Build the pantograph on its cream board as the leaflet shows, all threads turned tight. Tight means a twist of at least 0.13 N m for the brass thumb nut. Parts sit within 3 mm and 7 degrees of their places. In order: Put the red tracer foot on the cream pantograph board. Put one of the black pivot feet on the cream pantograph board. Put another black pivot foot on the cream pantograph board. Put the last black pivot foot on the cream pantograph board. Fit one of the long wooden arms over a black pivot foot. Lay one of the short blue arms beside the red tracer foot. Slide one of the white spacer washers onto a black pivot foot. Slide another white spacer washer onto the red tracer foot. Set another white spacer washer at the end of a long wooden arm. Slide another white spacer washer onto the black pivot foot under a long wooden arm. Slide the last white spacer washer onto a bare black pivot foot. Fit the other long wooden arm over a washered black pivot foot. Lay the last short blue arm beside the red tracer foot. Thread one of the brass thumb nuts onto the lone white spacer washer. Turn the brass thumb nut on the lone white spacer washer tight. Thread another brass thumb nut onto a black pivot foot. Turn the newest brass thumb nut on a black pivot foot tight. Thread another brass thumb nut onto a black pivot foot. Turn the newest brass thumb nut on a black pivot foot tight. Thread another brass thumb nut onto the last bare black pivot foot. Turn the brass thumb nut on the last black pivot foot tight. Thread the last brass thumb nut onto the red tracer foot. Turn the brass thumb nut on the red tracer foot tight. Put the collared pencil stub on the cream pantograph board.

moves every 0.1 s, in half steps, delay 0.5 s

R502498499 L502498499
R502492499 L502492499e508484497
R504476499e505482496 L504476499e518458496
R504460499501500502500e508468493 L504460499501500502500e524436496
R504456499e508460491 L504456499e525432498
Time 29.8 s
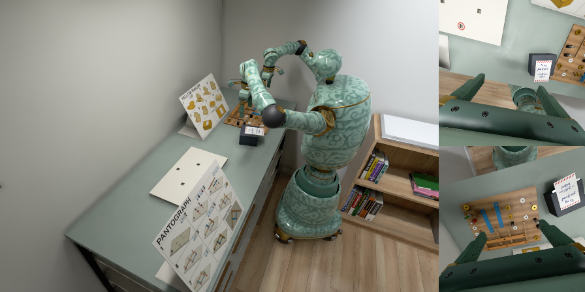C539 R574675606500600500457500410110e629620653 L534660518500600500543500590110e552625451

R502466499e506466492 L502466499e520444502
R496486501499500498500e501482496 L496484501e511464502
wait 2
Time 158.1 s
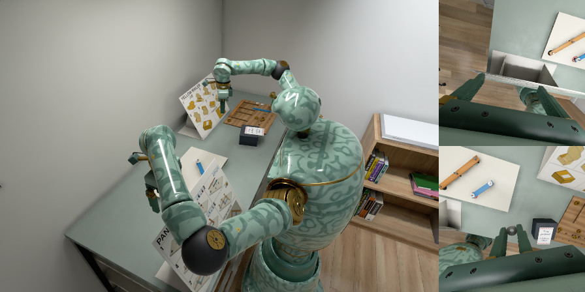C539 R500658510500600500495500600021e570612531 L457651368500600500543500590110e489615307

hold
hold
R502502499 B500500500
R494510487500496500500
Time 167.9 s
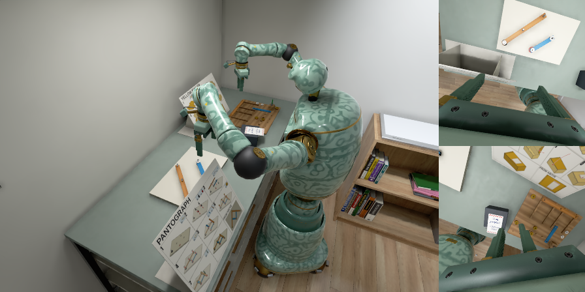C539 R530658578500600500476500597030e599611598 L488651436500600500543500590110e521615375

R539512561500498500500
R553526584500496500500
R559546596
R562566597500496500500
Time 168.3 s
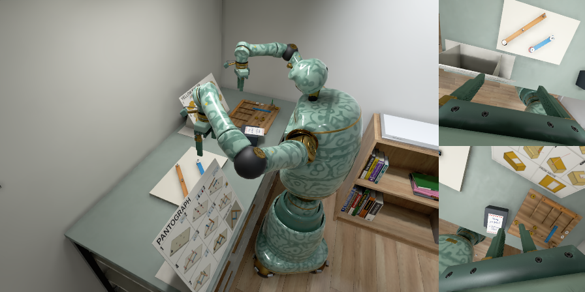C539 R530658579500600500476500597030e600611599 L488651436500600500543500590110e521615375

R560578598
R559582594502498499500
R559584594502496499500
R559584594
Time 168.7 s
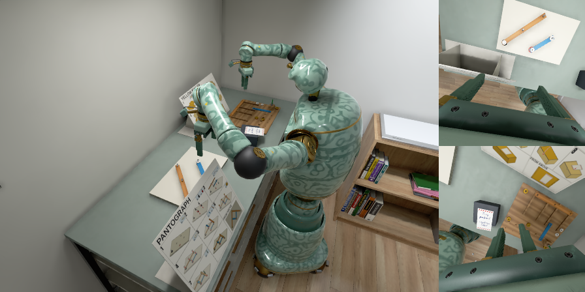C539 R540664594500600500474500597030e612616605 L488651436500600500543500590110e521615375

R559584594500498500500
R559584594502498499500
R556582593502496499500
R558584592
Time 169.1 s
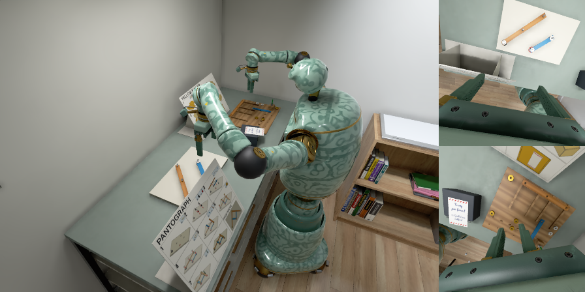C539 R552681614500600500472500596030e625627609 L488651436500600500543500590110e521615375

R559584594501498502500
R557582595501496502500
R556580593
R552574588
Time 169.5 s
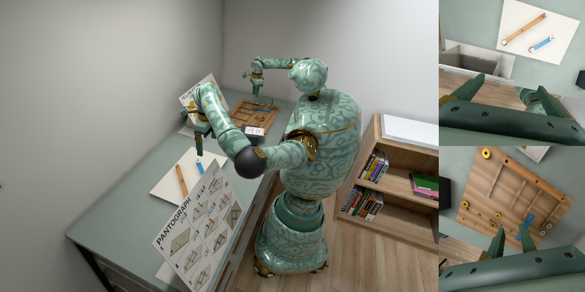C539 R565699634501600500469500595030e633636611 L488651436500600500543500590110e521615375

R539554567503498501500
R523534545
R509514522
hold
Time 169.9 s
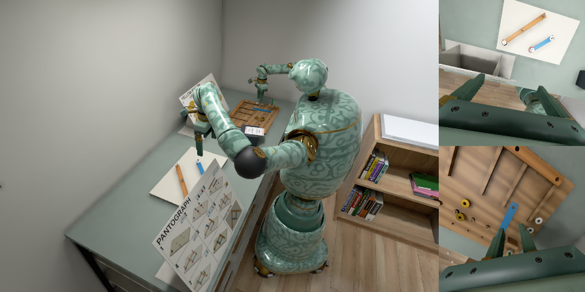C539 R578716654501600500467501594030e633642611 L488651436500600500543500590110e521615375

hold
hold
R499506498
R500514500
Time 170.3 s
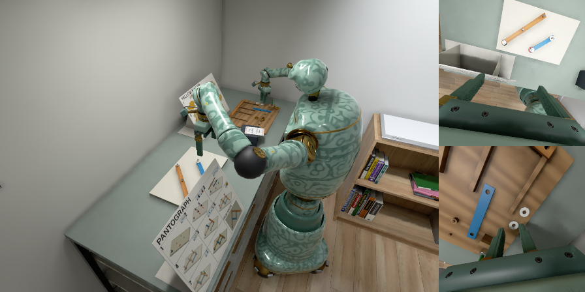C539 R584725664501600500466500594030e628646612 L488651437500600500543500590110e521615375

R500524500
R500528500
R500526500
R500518500
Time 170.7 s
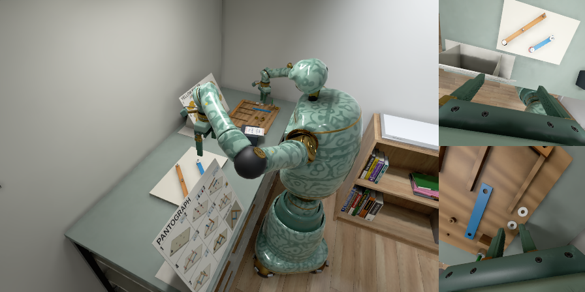C539 R584725664500600501466499594030e628646612 L488651436500600500543500590110e521615375

R500508500502500499500
hold
hold
R502500499500500500470
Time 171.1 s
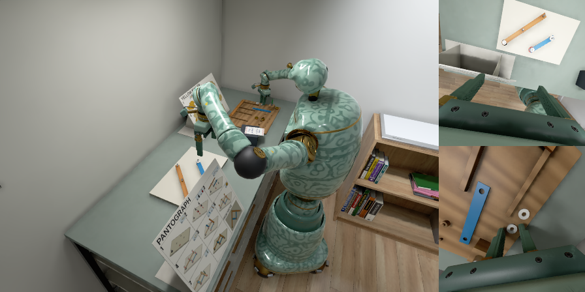C539 R584731664500600501466500594030e626648612 L488651437500600500543500590110e521615375

hold
hold
hold
hold
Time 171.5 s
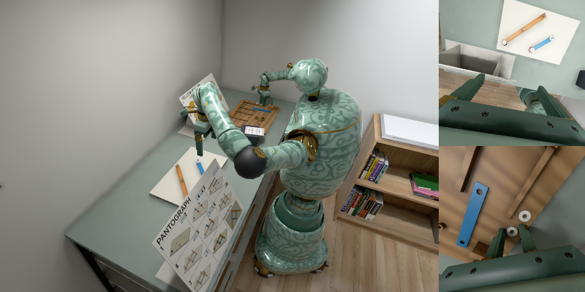C539 R584732664501600501466499594030e625649612 L488651436500600500543500590110e521615375

hold
R497484497
R492464488500498500500
R480436466500494500500
R468414443500490500500
R456404426499488498500
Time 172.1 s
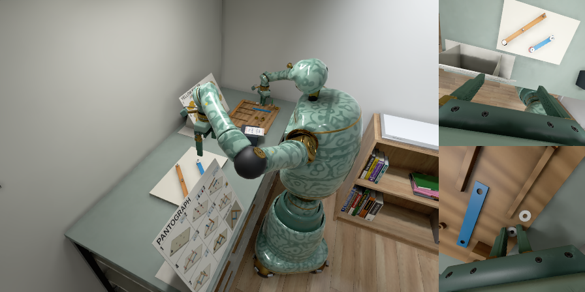C539 R584732664501600501466499594019e625649612 L488651436500600500543500590110e521615375

R449404418497486499500
R449406416497486499500
R448406414498486501500e499466498 Le500500500
R448406414498486501500
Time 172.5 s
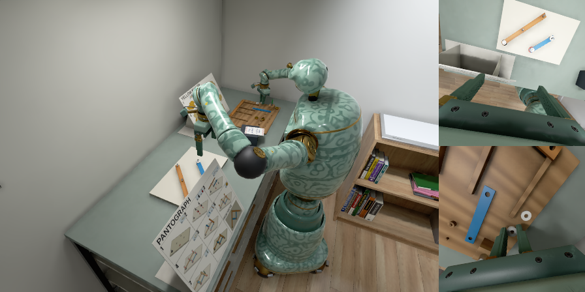C539 R581723660501600502464499593019e632644611 L488651437500600500543500590110e521615375

R448404414497484499500
R448404412497484499500
R448404412499486498500
R448406414500486500500
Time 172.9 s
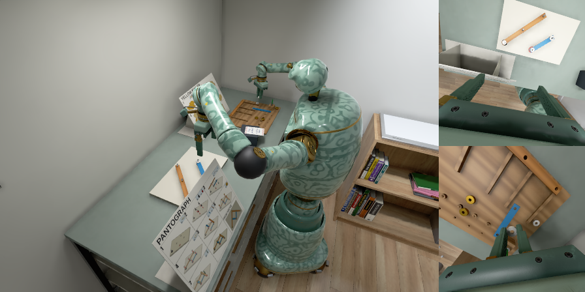C539 R570703643501600502455499589019e635638611 L488651437500600500543500590110e521615375

R448406414498484501500
R447410410498484501500
R444420407497484499500
R439444400499484498500
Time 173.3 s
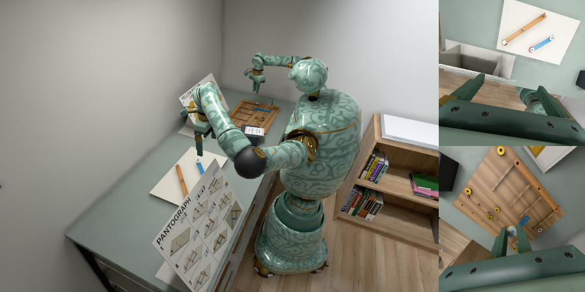C539 R559683626500600501446499584019e629629610 L488651437500600500543500590110e521615375

R436466397500482500500
R439486398498482501500
R444496407498484501500
R460500431499488503500e455486479
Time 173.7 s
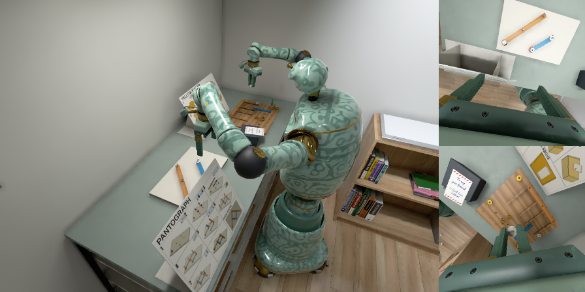C539 R548664608500600502437499577019e618619607 L488651436500600500543500590110e521615375

R475500458499492503500
R489500480
hold
R500500500
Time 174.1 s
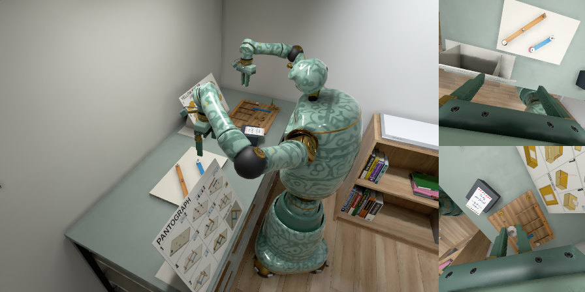C539 R535658587501600501428500569019e603613601 L488651436500600500543500590110e521615375

hold
hold
B500505500
B500513500
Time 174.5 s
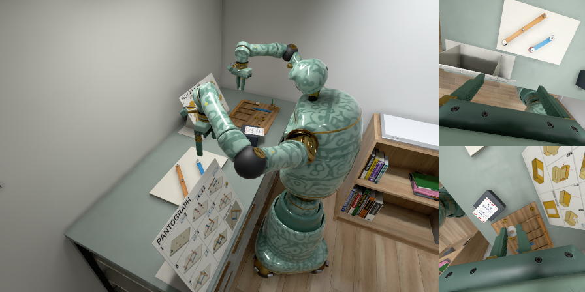C539 R530658578500600501424500565019e599612599 L488651436500600500543500590110e521615375

B500522499
B500531499
B500538500
B499545500
B499550499
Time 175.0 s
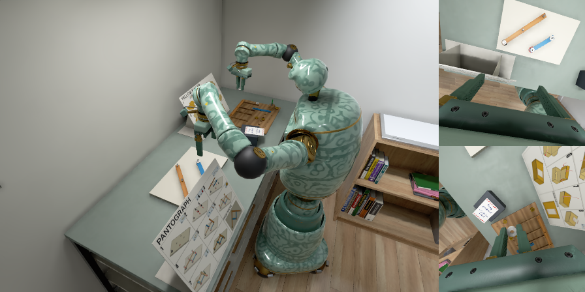C539 R530658578500600500424500565019e598612597 L488651436500600500543500590110e520615373

B500555499
B500558499
B499559499
B499558499
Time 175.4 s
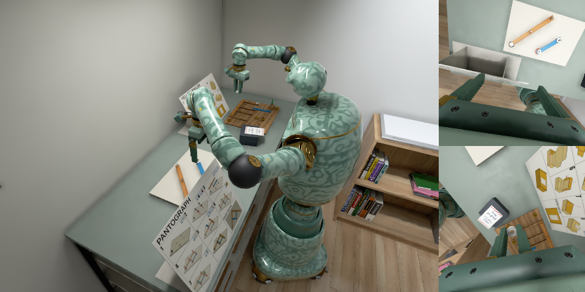C539 R524658565500600501424500566019e592612583 L482651423500600500543500590110e513615359

B500556500
B500553500
B500548499
B499541499
